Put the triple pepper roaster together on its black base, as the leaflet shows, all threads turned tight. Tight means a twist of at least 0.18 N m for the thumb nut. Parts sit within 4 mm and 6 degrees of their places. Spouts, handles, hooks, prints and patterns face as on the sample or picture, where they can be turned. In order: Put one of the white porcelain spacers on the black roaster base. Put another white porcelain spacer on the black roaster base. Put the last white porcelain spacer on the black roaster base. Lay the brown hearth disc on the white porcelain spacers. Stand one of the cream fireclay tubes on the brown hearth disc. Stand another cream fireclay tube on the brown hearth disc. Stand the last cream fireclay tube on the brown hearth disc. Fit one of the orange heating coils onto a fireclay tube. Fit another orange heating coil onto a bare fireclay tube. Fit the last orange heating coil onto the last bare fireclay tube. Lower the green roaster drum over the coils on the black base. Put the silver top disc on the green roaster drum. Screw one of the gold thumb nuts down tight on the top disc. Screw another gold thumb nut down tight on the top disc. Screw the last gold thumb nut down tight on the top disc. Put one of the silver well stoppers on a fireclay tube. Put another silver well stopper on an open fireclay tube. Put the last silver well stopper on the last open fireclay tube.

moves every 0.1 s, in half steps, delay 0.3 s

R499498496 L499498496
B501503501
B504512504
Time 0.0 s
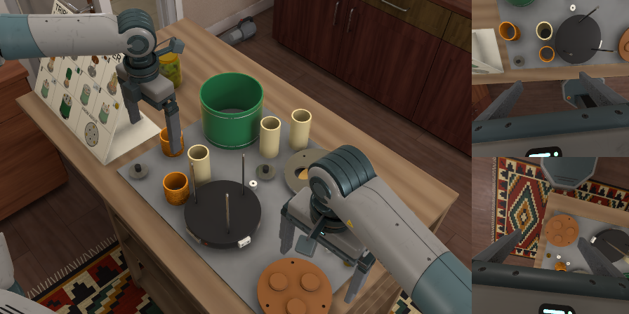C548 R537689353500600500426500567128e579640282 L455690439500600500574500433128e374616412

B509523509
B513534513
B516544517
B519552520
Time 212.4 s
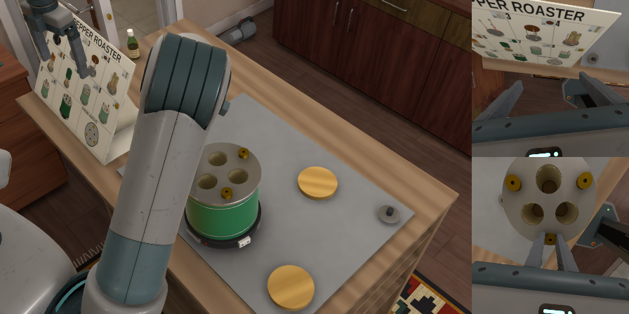C548 R474710435499600501454500411024e486592367 L389690501500600500585500447128e314616460

R500498498500496500500e513508506
R500498498500476500500e548522505
R501500496500448498500e593544505
R501500496500412500500e644578507
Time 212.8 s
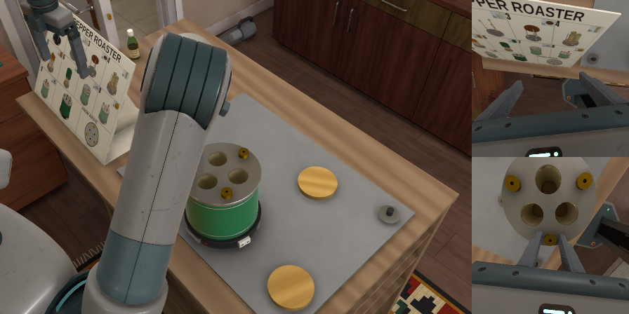C548 R474710435499600500454500411038e486592367 L389690501500600500585500447128e314616460

R504498497500384500500e647594510
R504496499500368500500
R502496500500362500500
R498496498500360500500
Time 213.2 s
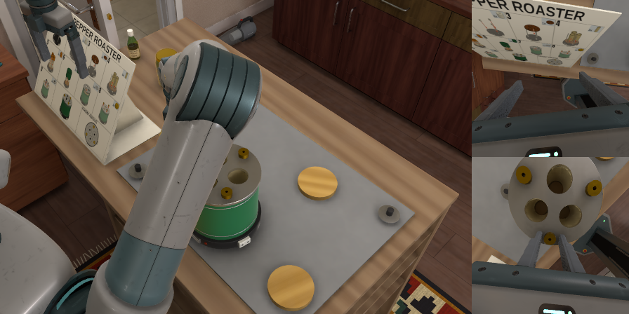C548 R474710435500600500479500402038e499598367 L389690501500600500585500447128e314616460

R498498498500360500500
R502500498500360502500e552560514
R502500498500358502500
R502500498500358502500
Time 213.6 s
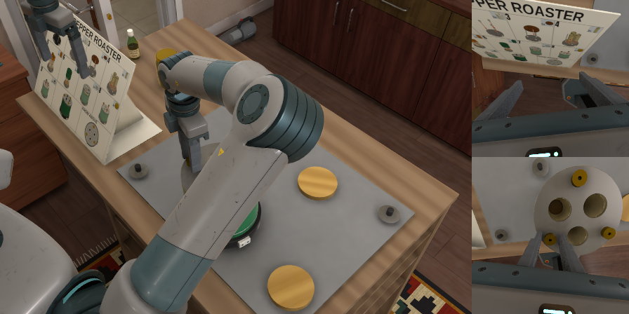C548 R474710435500600500547499412038e517612369 L389690501500600500585500447128e314616460

R499498496500358500500
R499498496500358500500e532554516
R500498498500358500500
R500500498500358500500e525550515
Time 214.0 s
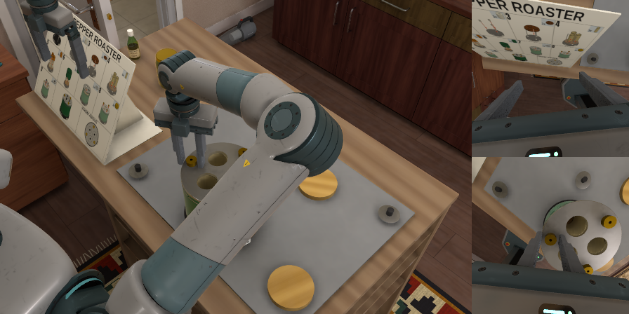C548 R474710436500600500597500477038e525622371 L389690501500600500585500447128e314616460

R502500498500358500500
R501500496500358500500e519548515
R501500496498358500500
R499498496498358500500
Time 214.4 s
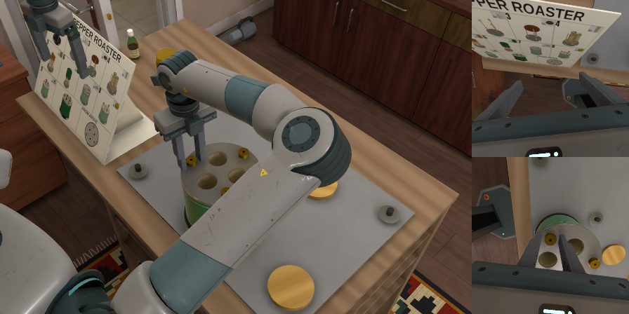C548 R474710436500600500575500566038e531630373 L389690501500600500585500447128e314616460

R500498498498358500500e515544515
R500498498500358500500
R500498498500362500500e511536512
R499500496500378500500e506524509
